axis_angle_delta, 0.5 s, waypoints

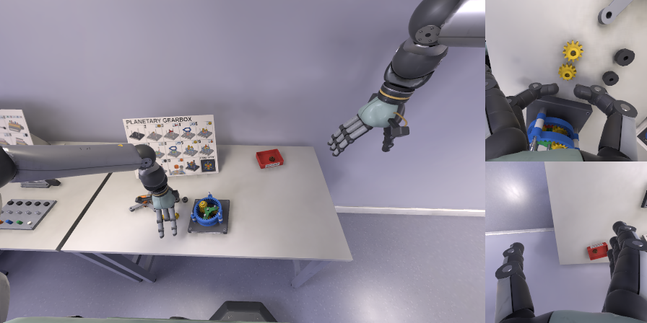R 528 -325 397, 0 0 -100, 0 100 0, 126, tips 0 -75 145, 23 74 147, 0 74 147, -23 74 147. L 491 303 54, -3 0 -100, 98 18 -3, 20, tips 0 20 129, 23 -102 129, 0 -18 130, -23 -101 131. Base. Camera 135 2 745, 68 2 -73, 2 -100 0

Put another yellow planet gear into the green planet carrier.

right position: 0.0 0.0 0.0; index: 0.0 0.0 0.0; middle: 0.0 0.0 0.0
left position: 0.0 0.2 -4.1; rotation: 0.01 0.01 1.00 5.1; gripper: 2.0; thumb: 0.0 0.0 0.0; index: 0.0 0.0 0.0; middle: 0.0 0.0 -0.1; ring: 0.0 -0.3 -0.3
base: 0.0 0.0 0.0
